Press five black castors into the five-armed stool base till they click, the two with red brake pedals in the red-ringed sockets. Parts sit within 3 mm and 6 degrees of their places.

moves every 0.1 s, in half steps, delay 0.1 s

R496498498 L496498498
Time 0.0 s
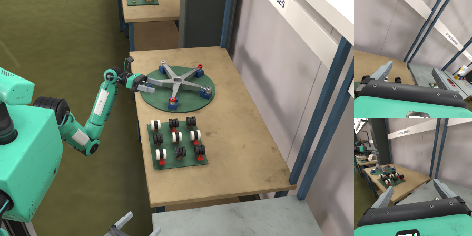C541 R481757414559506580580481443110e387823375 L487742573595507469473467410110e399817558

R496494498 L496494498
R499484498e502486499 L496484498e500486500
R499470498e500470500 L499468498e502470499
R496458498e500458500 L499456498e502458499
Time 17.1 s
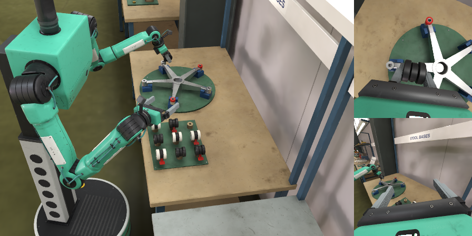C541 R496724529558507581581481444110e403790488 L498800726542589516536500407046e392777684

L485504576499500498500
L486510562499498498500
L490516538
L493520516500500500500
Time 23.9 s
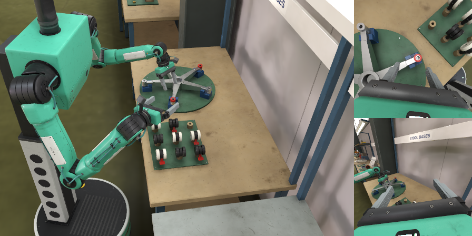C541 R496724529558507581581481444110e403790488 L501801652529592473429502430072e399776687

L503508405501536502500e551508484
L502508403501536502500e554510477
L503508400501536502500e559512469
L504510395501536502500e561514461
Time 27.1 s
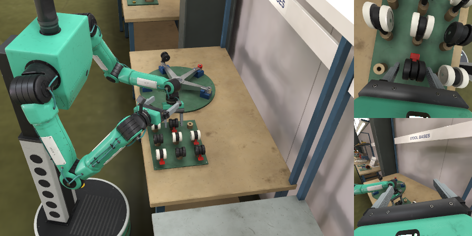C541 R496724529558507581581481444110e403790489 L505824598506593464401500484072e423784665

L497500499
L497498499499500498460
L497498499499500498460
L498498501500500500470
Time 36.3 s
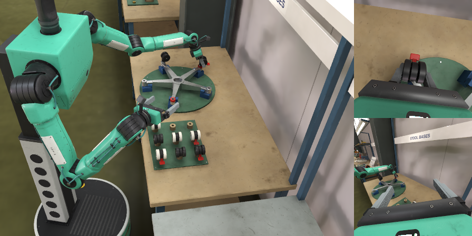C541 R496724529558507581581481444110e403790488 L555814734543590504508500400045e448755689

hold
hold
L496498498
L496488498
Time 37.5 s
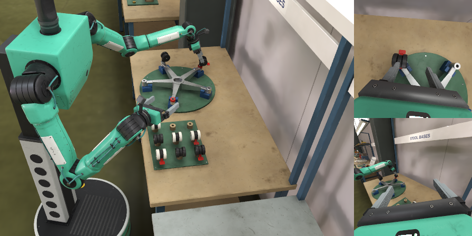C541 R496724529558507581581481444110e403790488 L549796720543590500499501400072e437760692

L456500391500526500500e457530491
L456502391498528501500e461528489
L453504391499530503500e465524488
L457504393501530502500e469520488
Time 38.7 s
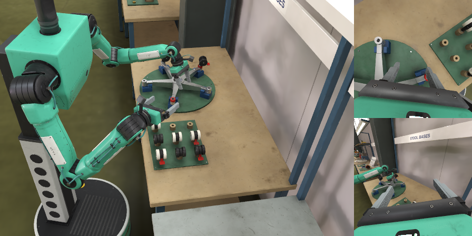C541 R496724529558507581581481444110e403790488 L520799652532592477439502421072e416774686

L454506397500532500500e503512482
L453508395499532503500e507514477
L452508393499532503500e512516474
L453506395501532502500e515514470
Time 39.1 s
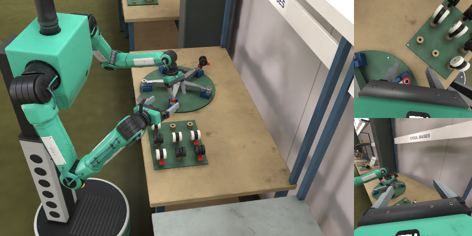C541 R496724529558507581581481444110e403790488 L511801630525592471422502438072e416777682

L452508393501530502500e517516466
L452508393501530502500e519518461
L454506397501528502500e519520458
L453508395501528502500e521520453
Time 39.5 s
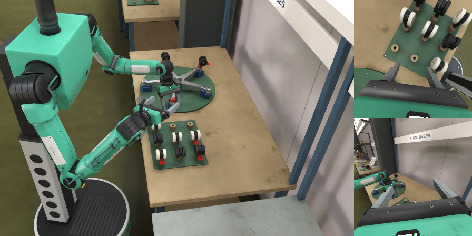C541 R496724529558507581581481444110e403790489 L501803607517593467410501457072e419780676

L454510397501524502500e520518451
L455512401500522500500e516518449
L458516411500520500500e512518451
L466518427500516500500e509516457
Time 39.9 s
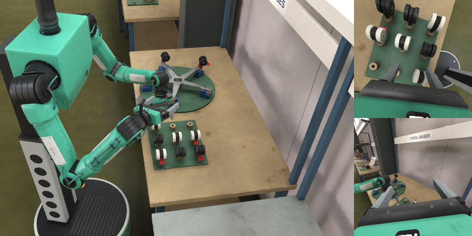C541 R496724529558507581581481444110e403790489 L491805586510593465403501475072e423784665

L474516445498512501500e505512466
L483512464498506501500
L489508478500504500500
L493504488500502500500
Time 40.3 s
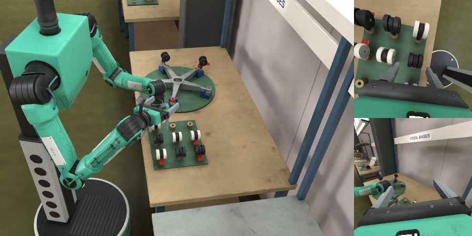C541 R496724528558506581581481444110e403790488 L486808573506593464401500483072e424787658

hold
L497498499
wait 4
L499500503
hold
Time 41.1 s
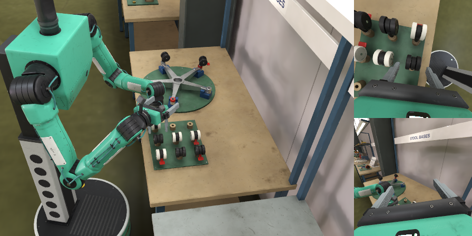C541 R496724528558507581581481444110e403790488 L485809572506593464401500484072e424787657

hold
hold
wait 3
L497516495
L497534488
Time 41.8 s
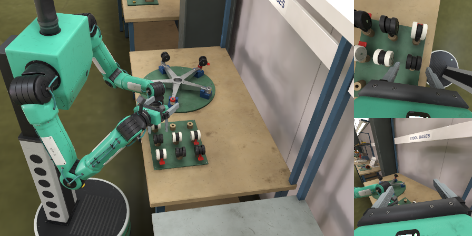C541 R496724528558507581581481444110e403790488 L485809572506593464401500484072e424787658

L498550485
L499554487
L499546491e488506488
L499534494
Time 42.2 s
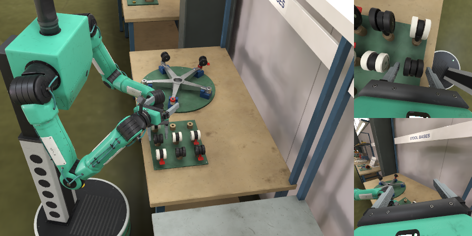C541 R496724528558507581581481444110e403790488 L486820569506593464401500484072e422788656

L498522497
L499512498
hold
hold
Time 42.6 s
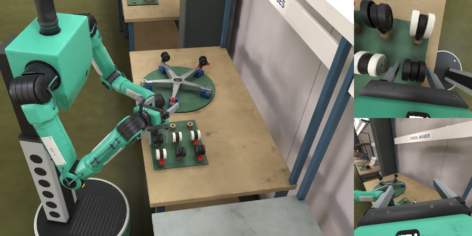C541 R496724528558506581581481444110e403790488 L486825568506593464401500484072e420788655

L497498499500500500460
L497498499500500500460
L497498499500500500472
hold
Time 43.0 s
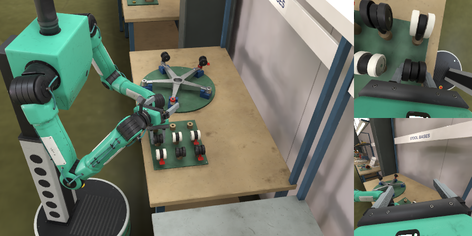C541 R496724528558507581581481444110e403790488 L486825568506593464401500484045e420789655

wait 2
L499482498
L499462498
L499440498500496500500
L498424501500490500500e512500488
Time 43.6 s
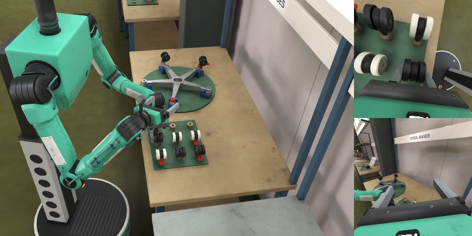C541 R496724529558506581581481444110e403790488 L486821568506593464401500484045e422788655

L497412514499480498500e507498496
L496410533499470498500e519484531
L492432556499464498500e521470569
L490458573499464498500e498472578
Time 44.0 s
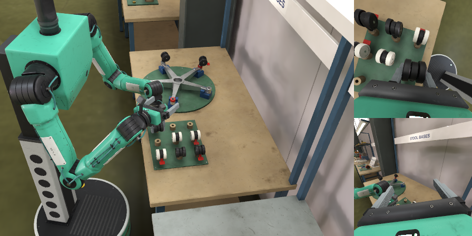C541 R496724528558506581581481444110e403790489 L485804571512593465404501470045e424787657

L488480582499466498500e465482566
L487492580499466498500
L485498576499464498500
L487500575499464498500
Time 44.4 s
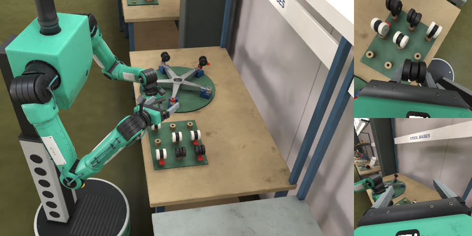C541 R496724529558507581581481444110e403790489 L484798587521592468415501447045e418782671

L488500573502464499500
L489498572502466499500e445490528
L489498572499466498500e440490524
L488498570499464498500
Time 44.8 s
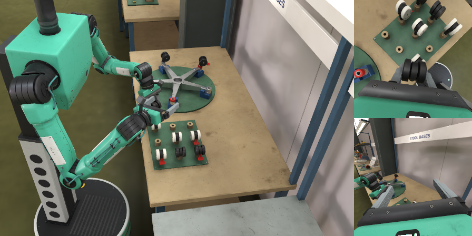C541 R496724529558507581581481444110e403790488 L481798603529592475432501426045e405780680

L486498569501464497500
L487498571501464497500
L487500571499466498500
L488498573499466498500
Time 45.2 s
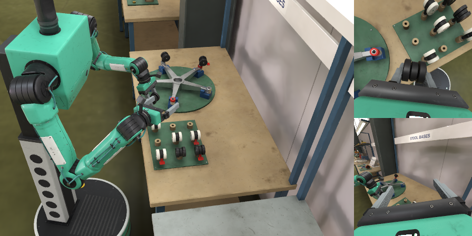C541 R496724529558507581581481444110e403790488 L479798618536592483454501411045e392777685

L488498573502464499500
L486498574502464499500
L484498575499464498500e444490496
L483498580499464498500e442490493
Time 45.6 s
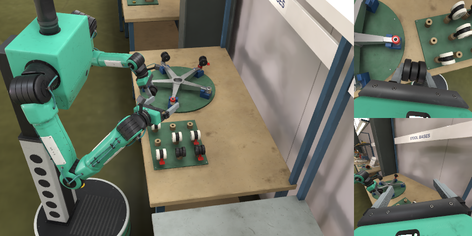C541 R496724529558507581581481444110e403790488 L477798634540591492478501402045e381773688

L482500583501466497500
L483502587501466497500
L483504585500468500500
L485506579500472500500
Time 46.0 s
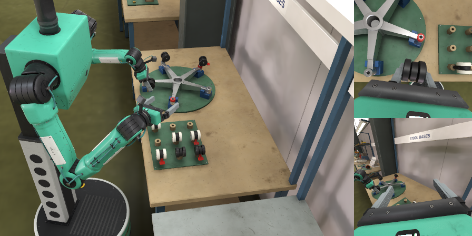C541 R496724529558507581581481444110e403790488 L474799652542591502504500400045e368770686

L487506564502480499500
L490504546502486499500
L492500526502492499500
L495500515500494500500
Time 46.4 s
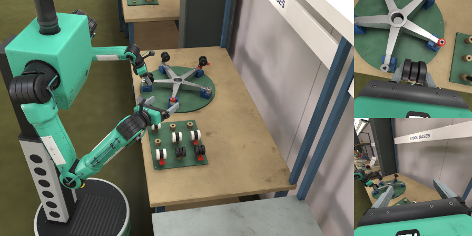C541 R496724529558507581581481444110e403790488 L472800667541591509520500402045e361768685

hold
hold
hold
hold
hold
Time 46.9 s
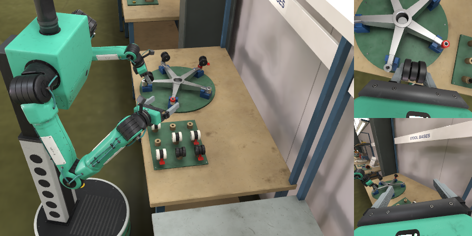C541 R496724529558507581581481444110e403790489 L471801669541591510523500403045e361768685

L498496497
hold
L496498498
hold
hold
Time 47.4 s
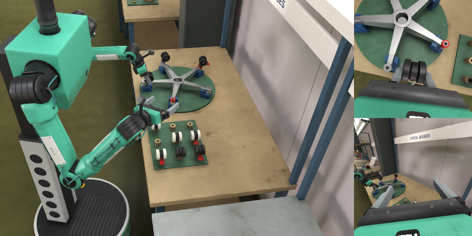C541 R496724529558507581581481444110e403790488 L471801668541591510523500403045e361768685

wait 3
L494496517
L490498538
L484500563
L481500577
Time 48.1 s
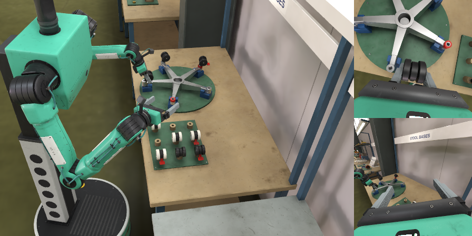C541 R496724529558507581581481444110e403790488 L470801672541591510523500403045e359766686

L480506575
L484512559501500497500
L490516534
L493520516
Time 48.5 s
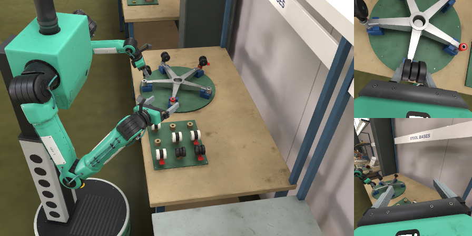C541 R496724529558507581581481444110e403790488 L467802687541591509522500403045e353760688

L498520504
L497520499
L499518498
L497516499
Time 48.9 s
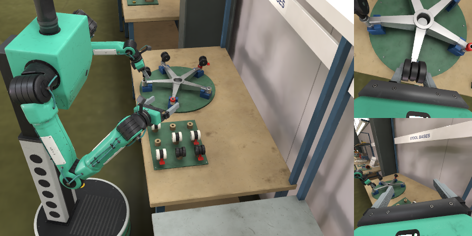C541 R496724529558507581581481444110e403790488 L467807689542590510523500403045e352761687

L496510498
L499502498500500500500
L499498498
hold
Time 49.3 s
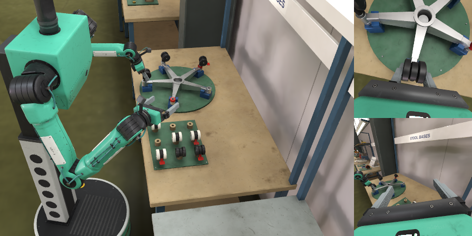C541 R496724529558507581581481444110e403790489 L467810689541591510523500403045e352762686

hold
L496506498
L496516498
L499520498
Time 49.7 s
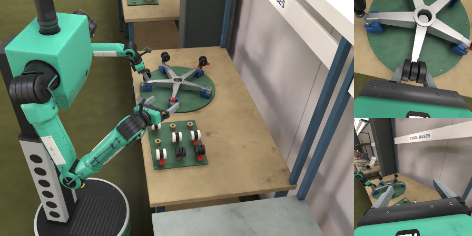C541 R496724529558507581581481444110e403790489 L467811689541591509523500403045e352762686

L497520499
L497522499
L497530499
L497530499
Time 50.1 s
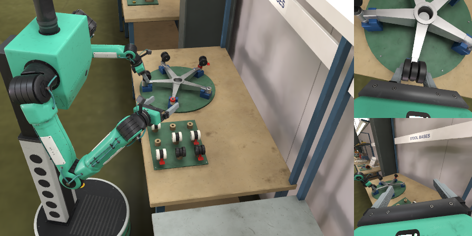C541 R495724528558506581581481444110e403790489 L467813689541591510522500403045e352762686

hold
hold
L497516499
L496504498
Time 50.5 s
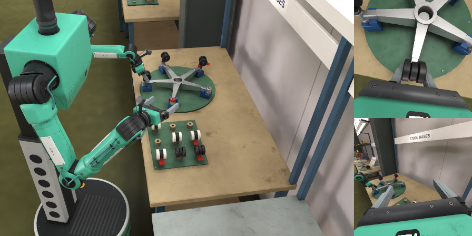C541 R495724528558506581581481444110e403790489 L467813689541591509522500403045e352763686

L496498498
L496494498
hold
hold
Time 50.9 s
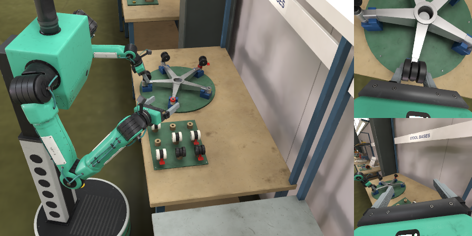C541 R496724529558507581581481444110e403790488 L467813689541591509523500403045e352763685

hold
hold
L496494498502500499527
hold
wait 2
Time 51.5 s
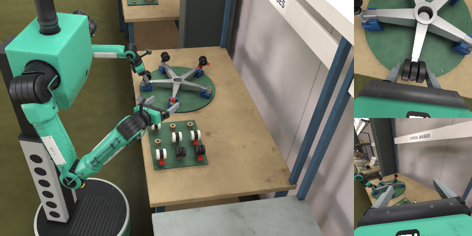C541 R496724529558507581581481444110e403790488 L467813689541591510523500403072e352762685

L500486500
L499464498
L501438490500502500500
L507418473500506500500
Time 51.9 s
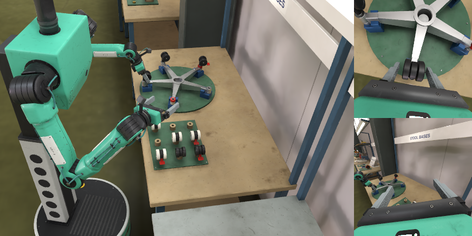C541 R496724529558507581581481444110e403790488 L467809689541591510523500403072e352762686

L516428446500512500500e532490534
L529458413500520500500
L537484394500528500500
L540494387500532500500
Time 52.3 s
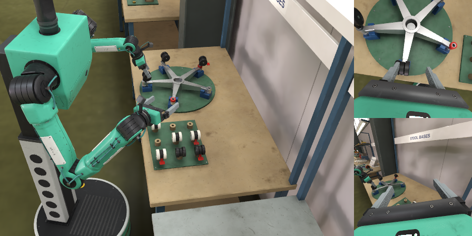C541 R495724529558507581581481444110e403790488 L470796678542591506514500401072e358760692

L537498387500534500500
L535500388500536500500
L534502393500538500500
L534504393499538503500
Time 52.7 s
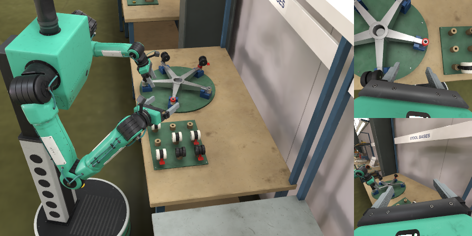C541 R496724529558507581581481444110e403790488 L479796655542591496490501401072e373764696

L533506396499538503500
L533508399500538500500
L530508403500538500500
L528508404498538501500e577530465
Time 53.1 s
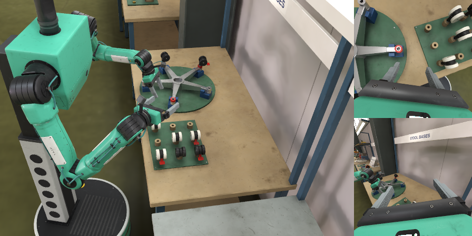C541 R496724529558507581581481444110e403790488 L486797633539591486463501407072e393769695

L528506404498538501500e575530457
L528508404498538501500
L530508403500538500500
L529508401500538500500
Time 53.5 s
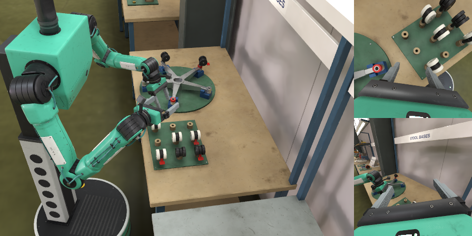C541 R496724529558507581581481444110e403790488 L493799613532591476439501421072e409775687

L529506401498538501500
L529506401498536501500e573516435
L531508400500536500500e572514429
L531508395500538500500e574510425
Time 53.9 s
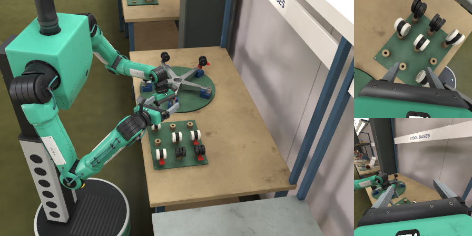C541 R496724529558507581581481444110e403790489 L499802592524592468419500441072e426778675

L531508393500536500500e575504422
L533508392498534501500e572498417
L533512396498532501500e566494419
L529516408500526500500e552494424
